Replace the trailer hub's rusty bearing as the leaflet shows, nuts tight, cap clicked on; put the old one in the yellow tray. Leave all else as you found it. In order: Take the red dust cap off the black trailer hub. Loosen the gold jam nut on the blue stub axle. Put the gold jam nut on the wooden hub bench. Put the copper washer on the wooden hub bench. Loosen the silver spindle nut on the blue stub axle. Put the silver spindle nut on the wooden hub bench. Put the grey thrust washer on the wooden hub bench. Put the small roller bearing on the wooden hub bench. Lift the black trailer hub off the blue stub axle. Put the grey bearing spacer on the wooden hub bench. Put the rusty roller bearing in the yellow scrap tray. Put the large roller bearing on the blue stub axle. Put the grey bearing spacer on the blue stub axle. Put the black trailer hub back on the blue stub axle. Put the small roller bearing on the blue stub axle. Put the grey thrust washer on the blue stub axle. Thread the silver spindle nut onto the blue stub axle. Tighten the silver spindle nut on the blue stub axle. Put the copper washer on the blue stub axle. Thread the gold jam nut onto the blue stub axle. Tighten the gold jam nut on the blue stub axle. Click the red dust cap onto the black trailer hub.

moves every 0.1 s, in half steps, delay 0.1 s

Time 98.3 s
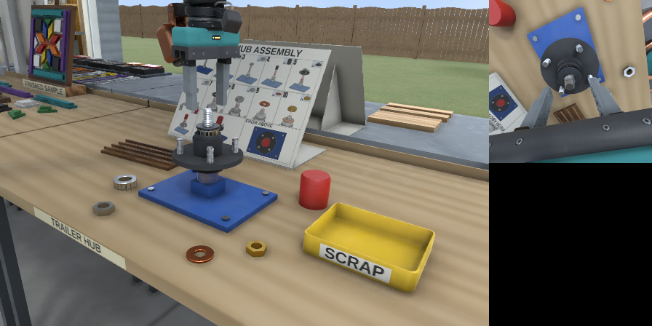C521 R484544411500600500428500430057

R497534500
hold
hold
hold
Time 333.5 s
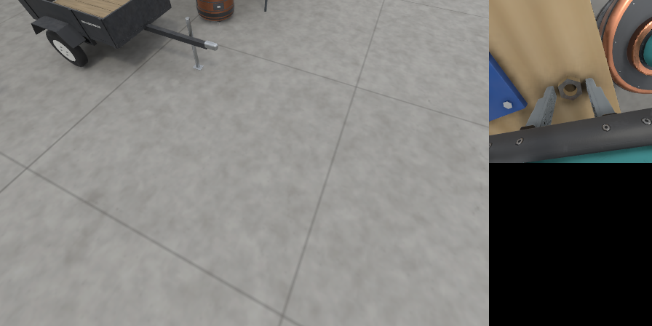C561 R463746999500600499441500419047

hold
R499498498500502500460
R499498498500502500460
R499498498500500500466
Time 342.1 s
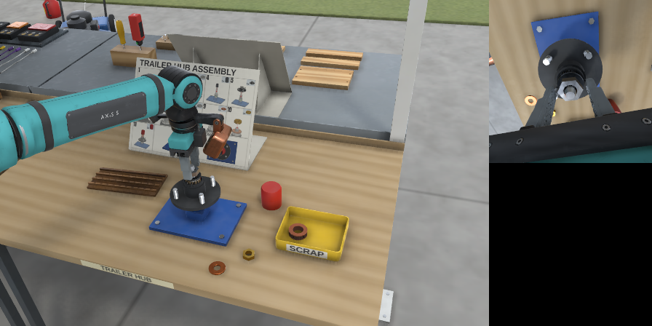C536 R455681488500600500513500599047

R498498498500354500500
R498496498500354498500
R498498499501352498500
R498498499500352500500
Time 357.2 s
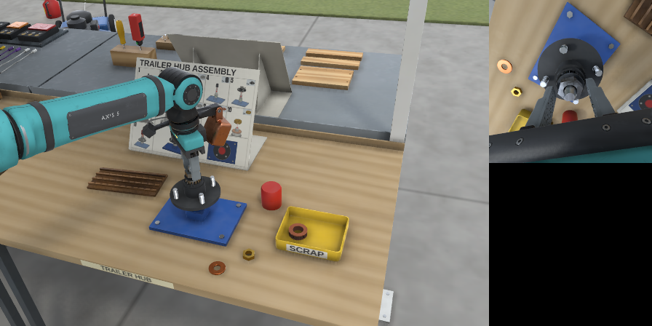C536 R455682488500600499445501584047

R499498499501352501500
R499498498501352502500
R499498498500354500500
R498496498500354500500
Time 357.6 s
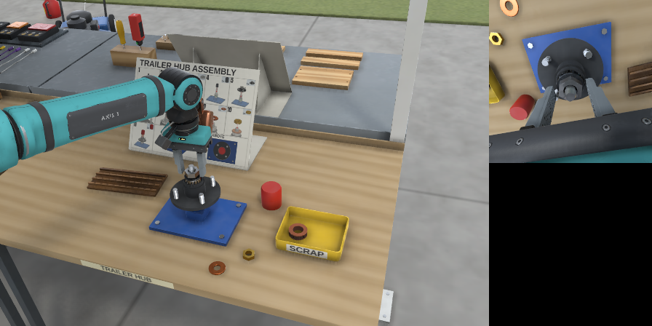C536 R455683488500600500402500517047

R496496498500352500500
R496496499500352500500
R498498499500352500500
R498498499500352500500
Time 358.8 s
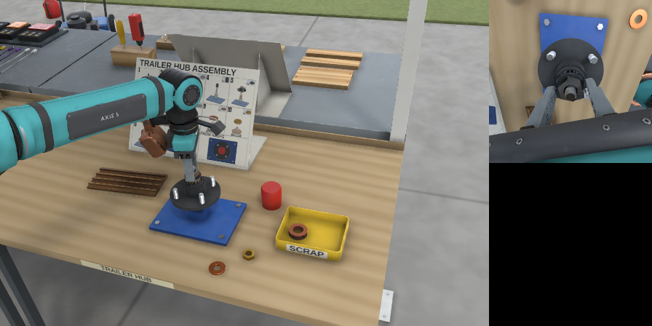C536 R455683488500600500497500400047

R498496498500500500460
R498498498500500500468
hold
R498498498500518500500
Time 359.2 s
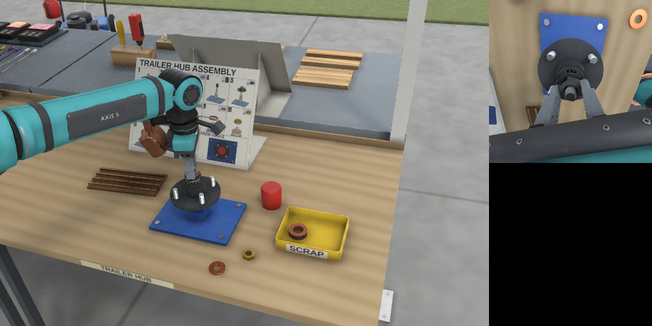C536 R455682488500600500497500400031

R500498498500560500500
R500498498500604500500
R500498498500634500500
R499498498500646500500
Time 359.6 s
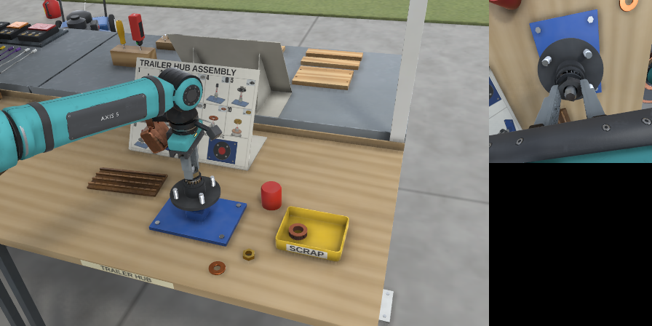C536 R455683488500600500464500407031

R499498498500648500500
R499498498500650500500
R498498499500650500500
R498498499500650500500
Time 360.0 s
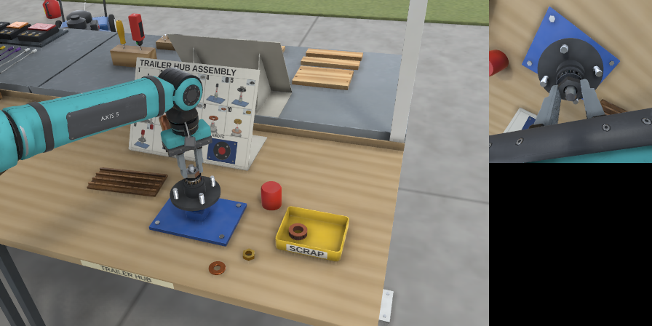C536 R455683488500600500407500463031

R499498498500650500500
R498498498500650500500
R498498498500650500500
R499498498500650500500
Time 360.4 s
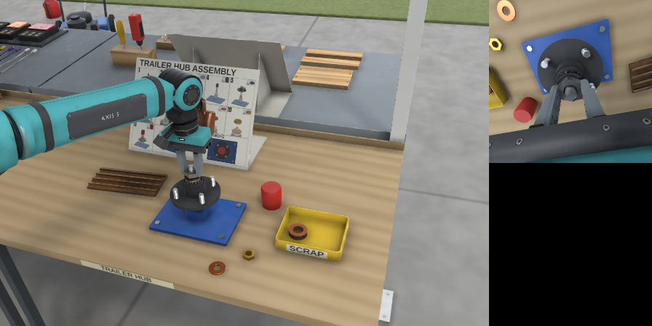C536 R455683488500600500410500543031

R499498498500650500500
R499498499500650500500
R498498499500650500500
R498498499500650500500
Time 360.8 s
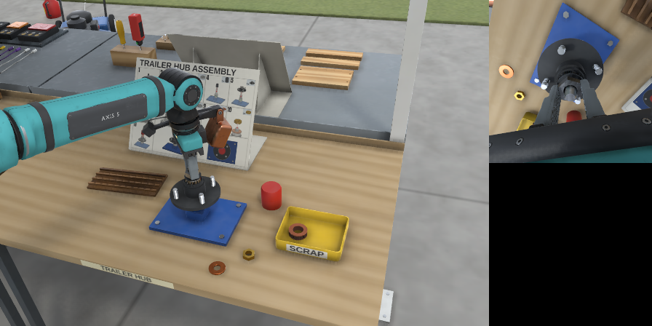C536 R455683488500600500471500596031

R498498500500650500500
R498498498500650500500
R498498498500652500500
R499498498500652500500
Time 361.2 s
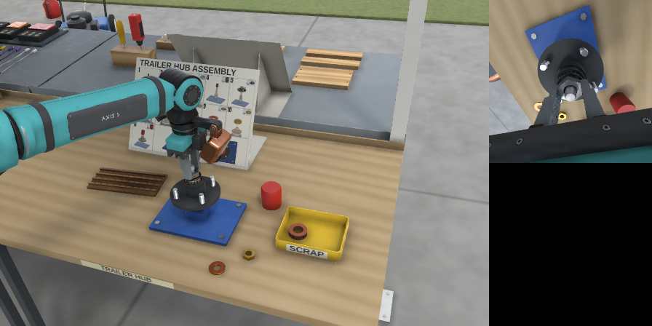C536 R455683488500600500551500586031

R499498498500650500500
R498498499500650500500
R498498499500650500500
R498498499500650500500
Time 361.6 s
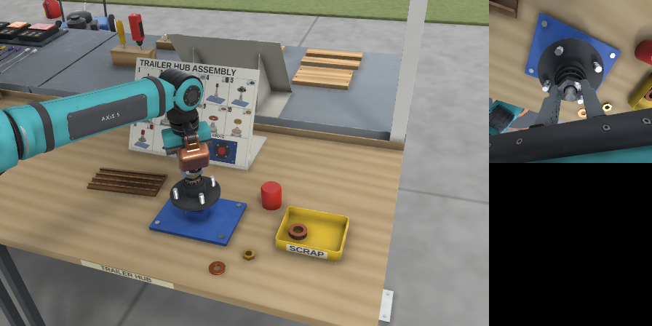C536 R455683488500600500598500520031

R498498500500640500500
R498498500500600500500
hold
hold
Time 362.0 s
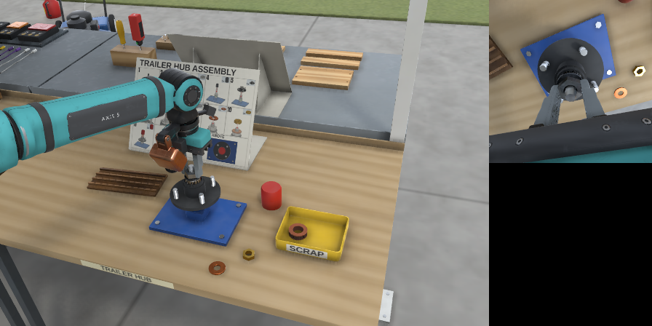C536 R455683488500600500588500452031

hold
hold
R499498498499496498516
R499498498499476498500
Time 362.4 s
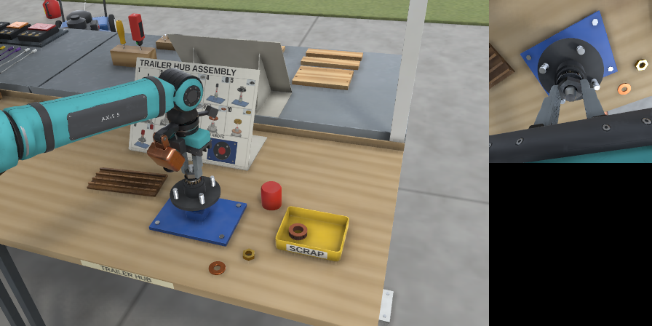C536 R455683488500600500585500447033

R499496498500448500500
R499496498500412500500
R497496499500384500500
R497498499500366500500
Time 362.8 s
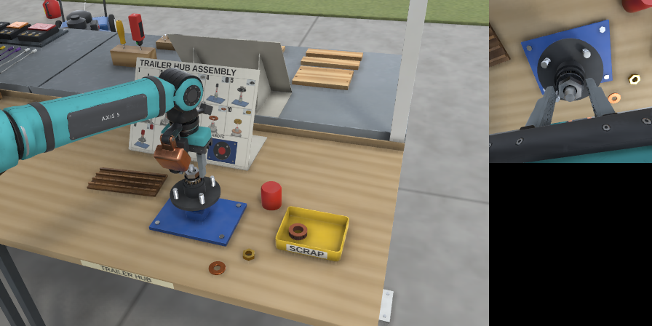C536 R455683488500600500597500475047

R498498498500358500500
R498498498500356500500
R498498500500356500500
R498498499500356500500
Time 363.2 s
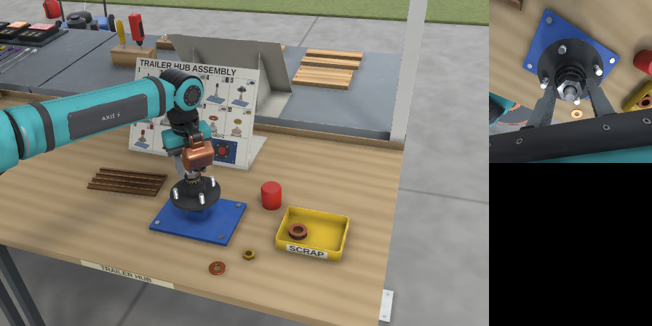C536 R455683488500600500586500550047

R498498499500356500500
R499496499501354499500
R497496499502354499500
R497496499502356499500
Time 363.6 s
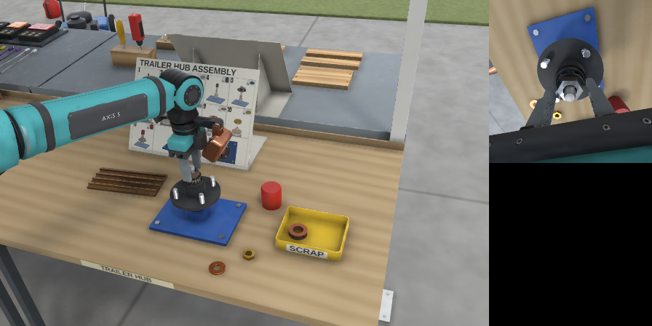C536 R455683488500600500524500597047

R498498498500356500500
R498498498500356500500
R499498498500356500500
R498498499500356500500
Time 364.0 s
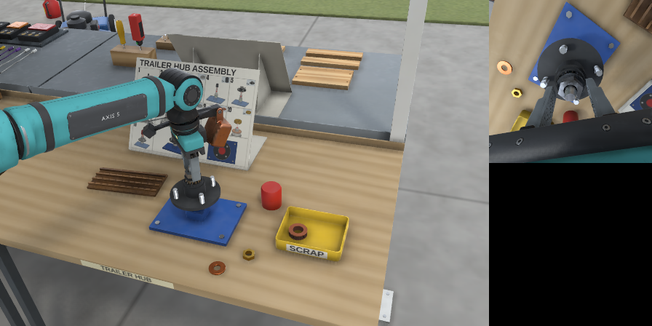C536 R455683488500600500447500585047

R498498499500356500500
R497498500500354500500
R497498499500354500500
R497496499500354500500
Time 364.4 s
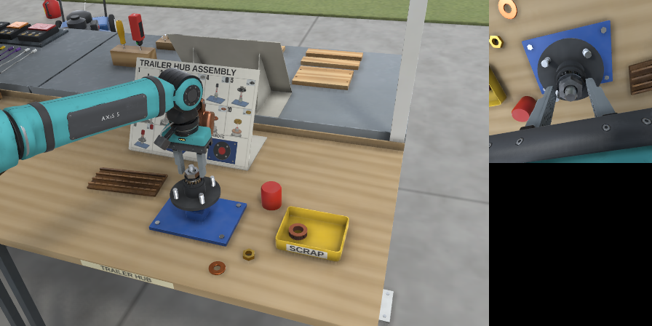C536 R455683488500600500402500521047

R498496498500370500500
R498496498500410500500
R499498498500452500500
hold
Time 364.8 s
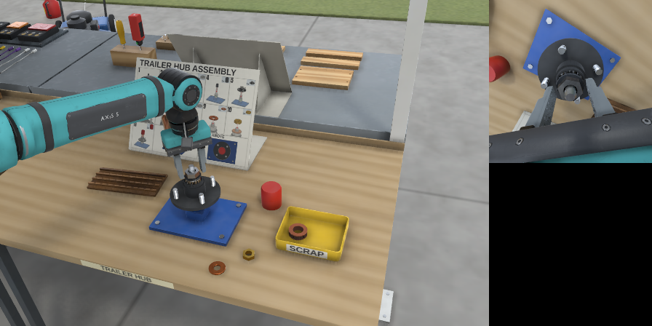C536 R455683488501600500410500456047

hold
hold
R498498499500500500460
R498498499500500500460
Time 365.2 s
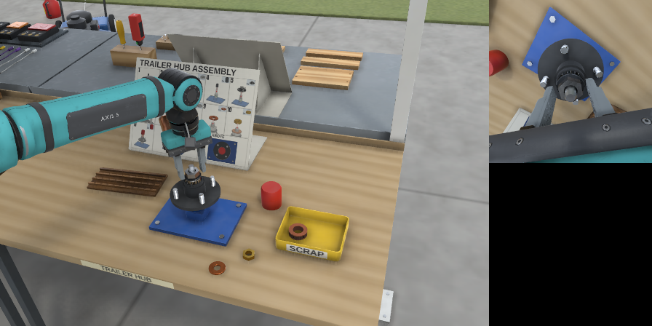C536 R455683488500600500412500453047

R498498499500500500460
R498498499500500500490
R498498499500502500490
R498498499500532500490
R498498499500578500500
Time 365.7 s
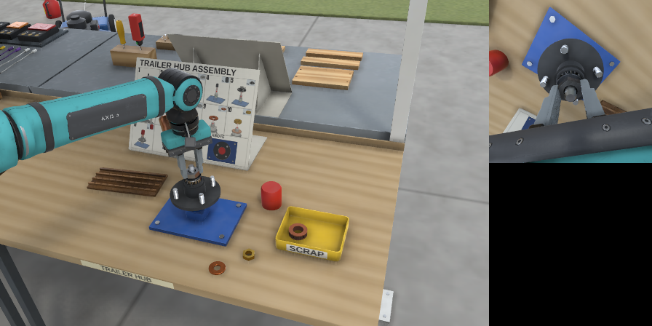C536 R455683488500600500412500453031

R498498499500618500500
R498498499500638500500
R498498500502646500500
R498498500502648500500
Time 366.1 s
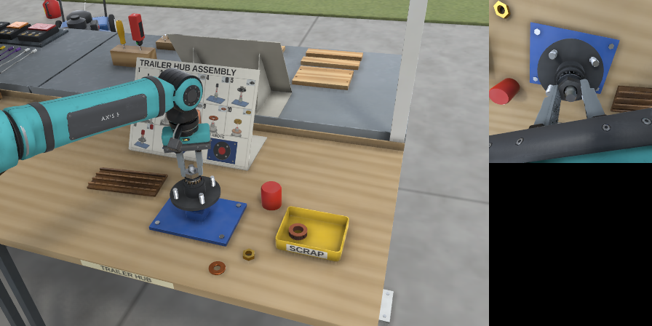C536 R455683488500600500400500502031

R498498500502650500500
R500498500500648500500
R500498500500648500500
R500498500501648499500
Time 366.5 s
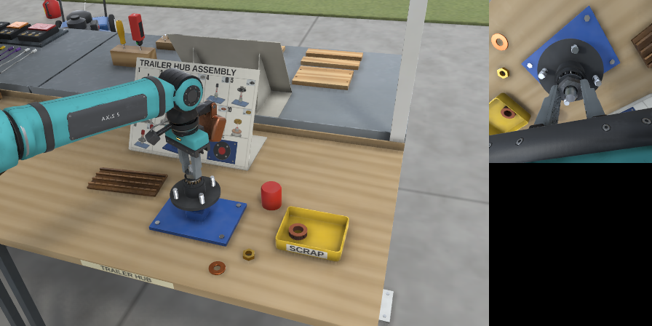C536 R455683488500600500433500575031

R500498500501650498500
R500498500501650498500
R500498500500650500500
R500498500500648500500
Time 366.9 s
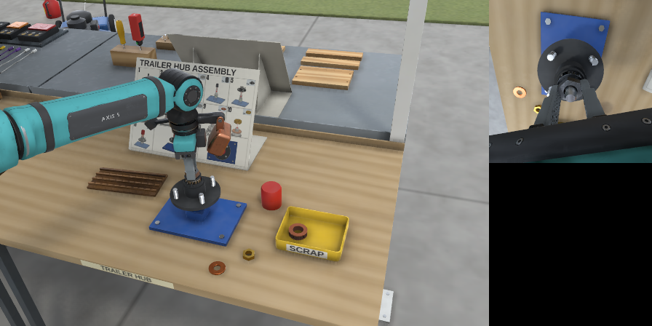C536 R455683488500600500510500600031

R499498498500648500500
R499498498499648498500
R499498498499642498500
R498498499500630500500
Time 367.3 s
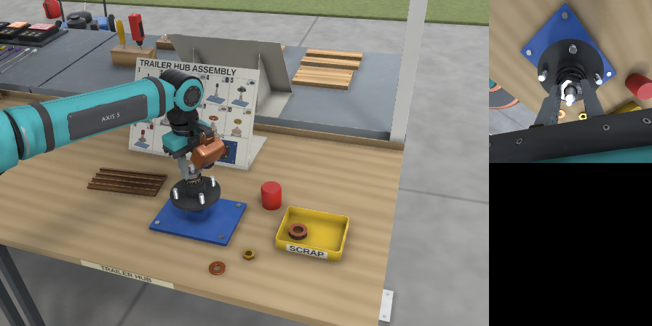C536 R455683488500600500579500561031

R498498499500612500500
R498498499500596500500
R498496498500570500500
hold
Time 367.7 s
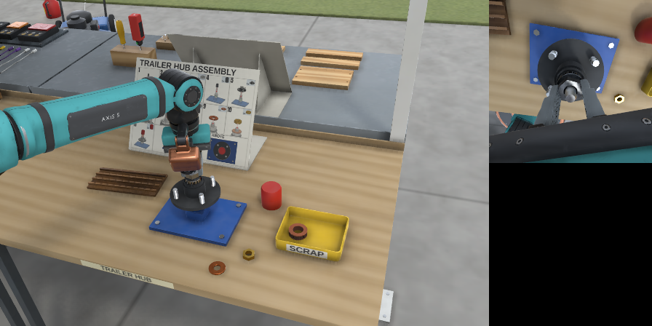C536 R455683488500600500600500500031

R498496498500524500490
R498496498500512500490
R498496498500508500490
hold
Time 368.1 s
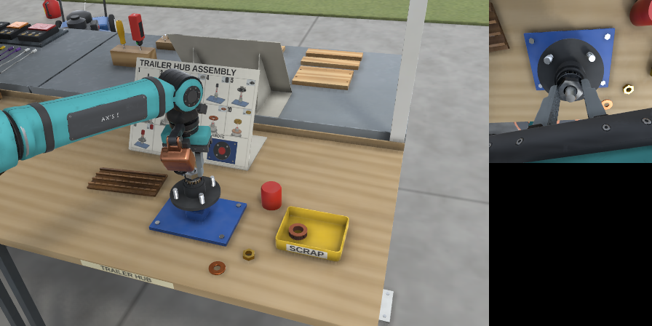C536 R455683488500600500599500485033

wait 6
R500496498500506500523
hold
hold
hold
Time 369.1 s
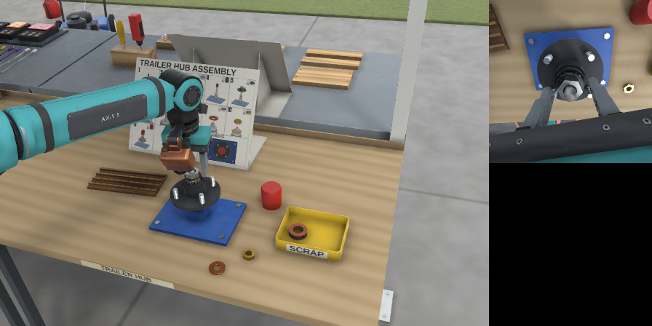C536 R455683488500600500599500483056

R498492500
R498478498
R497458496
R499428492500492500500
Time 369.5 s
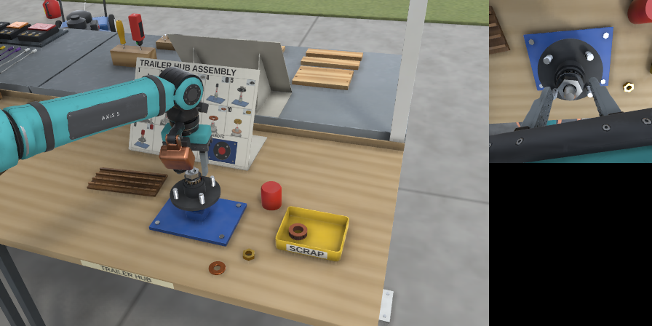C536 R455682488500600500598500482056

R503408481500482500500
R511406459500470500500
R520420432500460500500
R530450402500450500500
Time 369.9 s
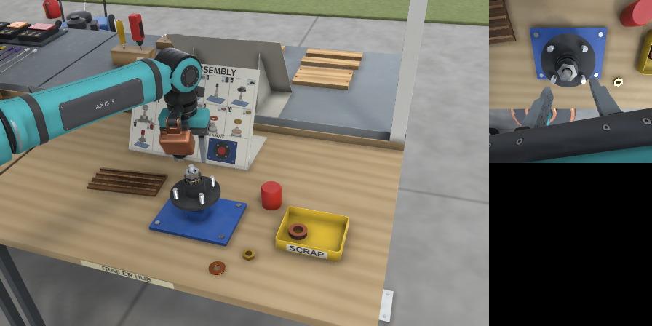C536 R456668485500600500600500492056

R536482382500444500500
R539516373500438498500
R537546375498436498500
R534572384498432498500
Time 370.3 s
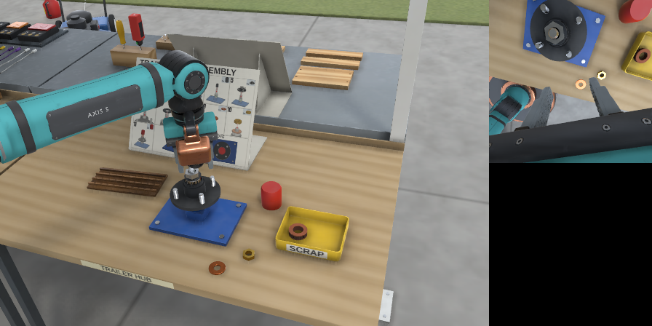C536 R462666467499600501597500523056

R530594396498430499500
R526610411498430499500
R522622426498430499500
R516632441499432497500
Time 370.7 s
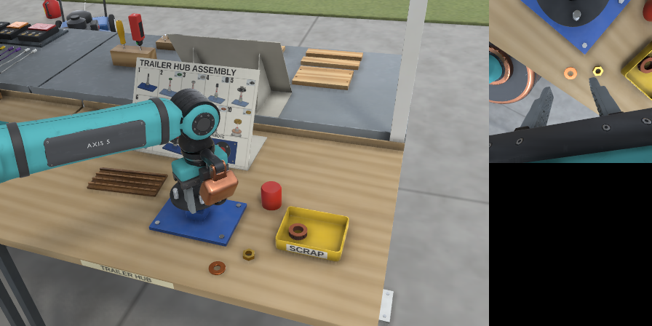C536 R467681451499600500582500558056

R510634455500436497500
R505628469499440499500
R504612480499446498500
R502584489500452500500
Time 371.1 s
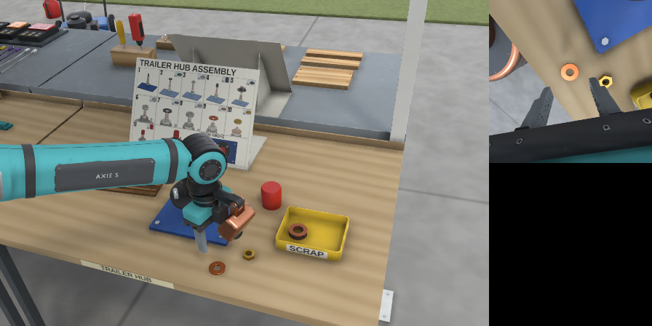C536 R469702444500600500556500583056

R499556494500460500500
R496528497
R497512499
hold
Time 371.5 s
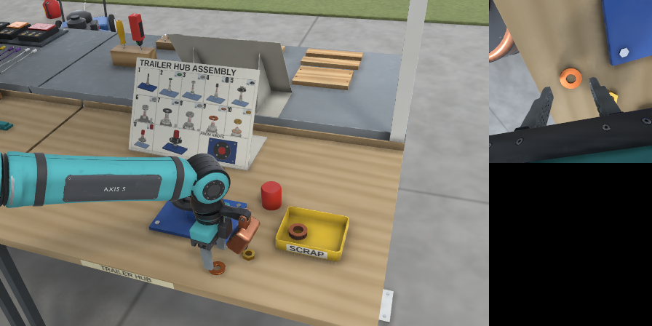C536 R470711443499600500538501592056

hold
hold
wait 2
R497510499
R499522498
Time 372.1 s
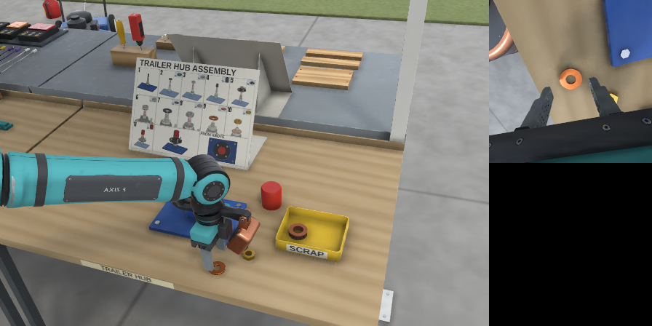C536 R470712443500600500538501593056

R499536498
R499542498
R500538500
R497526499
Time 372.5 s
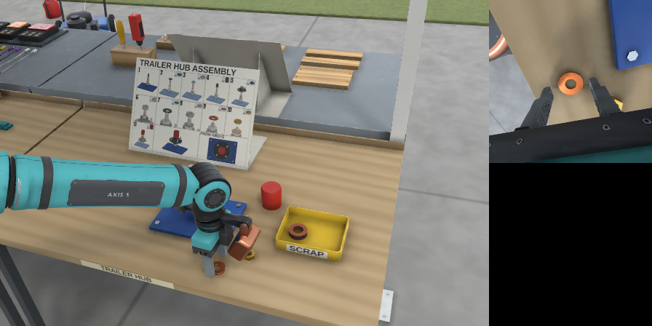C536 R470717443499600500538501593056

R497514499
R497504499
hold
hold
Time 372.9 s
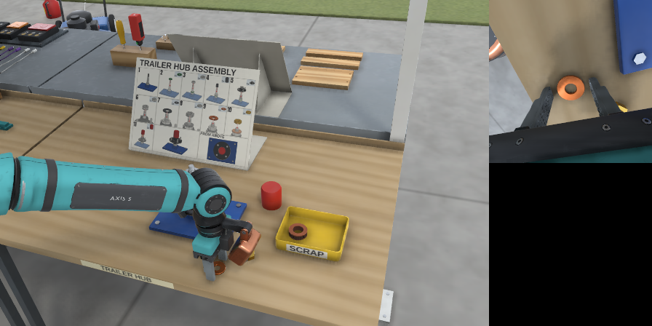C536 R470720443500600500538501593056

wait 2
R497496499502498499460
R497496499502498499460
R497496499502500499460
R497498499500500500490
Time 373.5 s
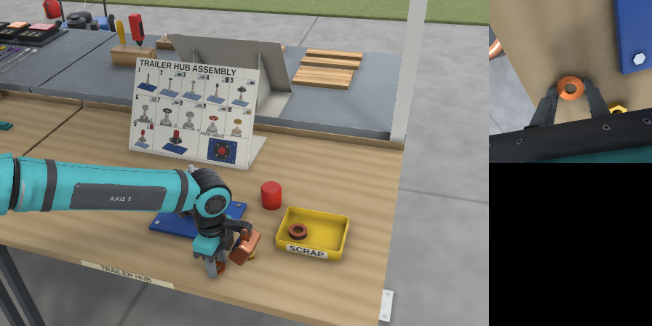C536 R470720443500600500537500593040

R499490498500496500490
R497474499500490500490
R498446501499480498500
R496416506499468498500
R495392515500458500500
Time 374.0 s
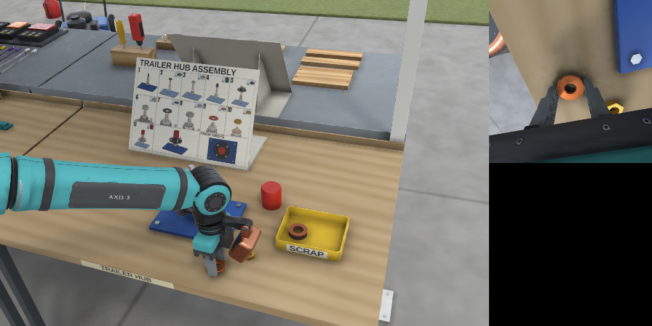C536 R470717443500600500533500594040

R490376524500448500500
R485372534500442500500
R481374546500438500500
R478384558500434500500
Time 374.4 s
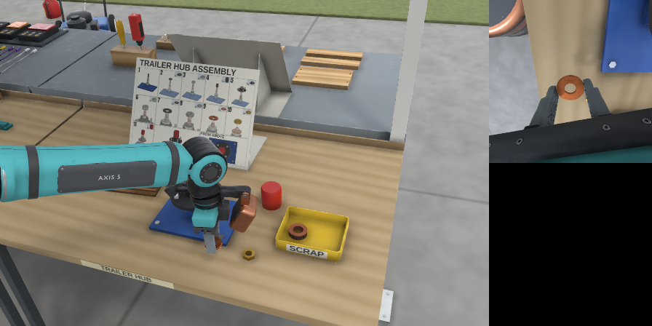C536 R469699446500600500507500600040

R475394574500432502500
R471406585500430502500
R466416597500430502500
R461432607502430501500
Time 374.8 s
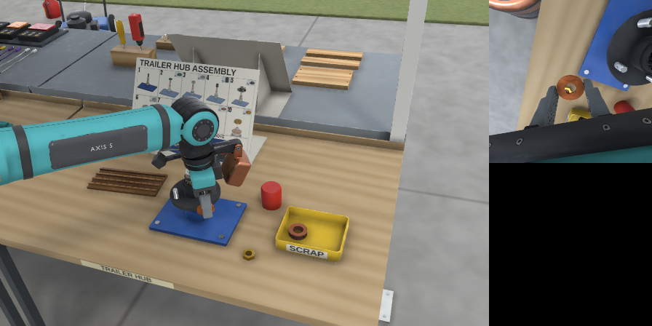C536 R466682457500600499471501596040

R458446615502432501500
R458464616502436501500
R461480611502442501500
R467494594502448501500
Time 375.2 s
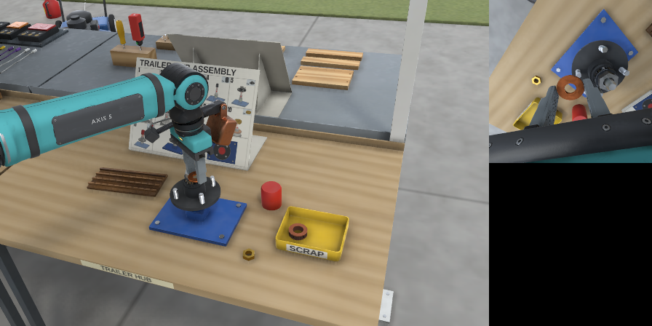C536 R460673475500600499437501578040

R475504570501454501500
R484510542501464501500
hold
R495502506
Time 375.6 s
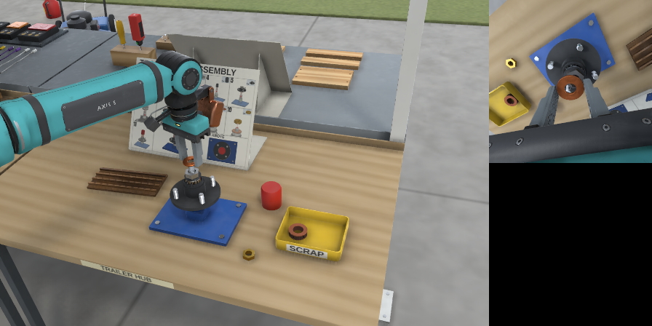C536 R455673488500600499419500558040

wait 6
R499498498
hold
hold
R497510499
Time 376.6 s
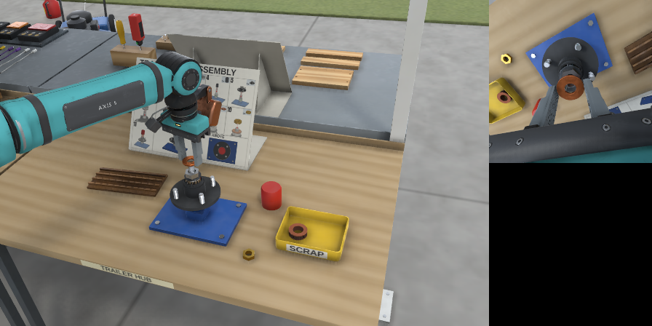C536 R455673488499600500416500555040

R497522499
R497534499
R499538498
R499532498501500497500
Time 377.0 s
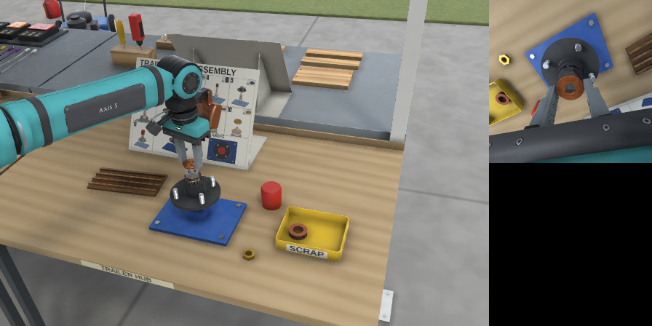C536 R455676489499600500416500555040

R499522498
hold
hold
hold
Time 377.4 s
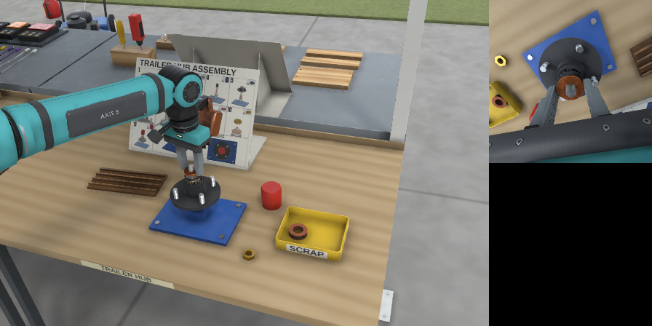C536 R455681489500600500416500555040

R497502499500500500513
hold
hold
hold
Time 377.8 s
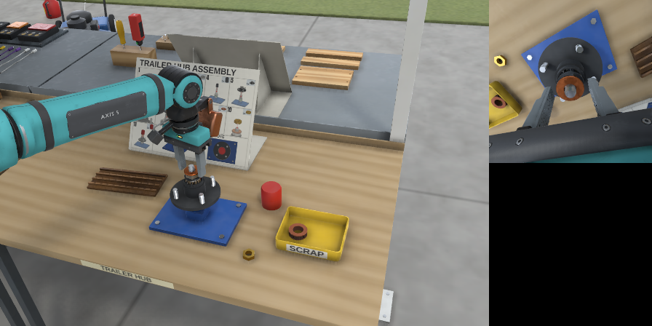C536 R455681489500600500416500555053

R499492498
R499480498
R501464497500498500500
R507452488500490500500
R516450477500478500500
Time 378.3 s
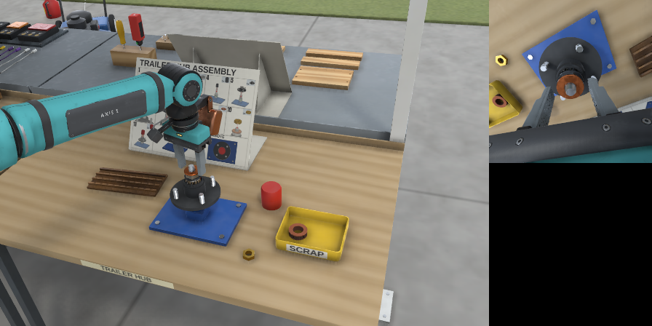C536 R455679489500600500416500555053

R538458455500464500500
R556472437500454500500
R569490421500444500500
R574506415500438500500
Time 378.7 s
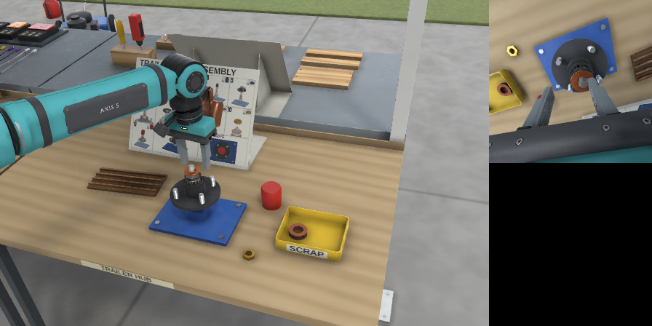C536 R460673483500600500409500540053

R576520414500432500500
R574534417500428498500
R571546422500424498500
R566558426498422498500
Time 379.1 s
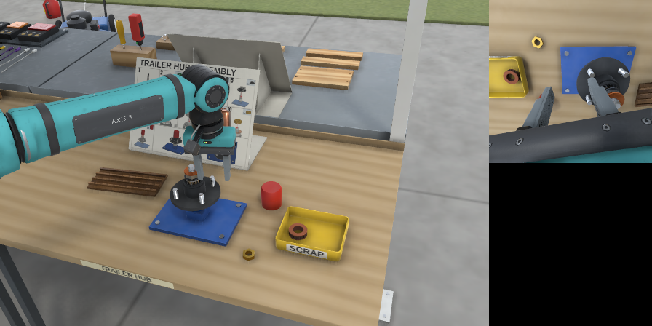C536 R472675470500600501400500506053

R559570433498422500500
R555580438498424500500
R543592448500426500500
R537598456501428498500
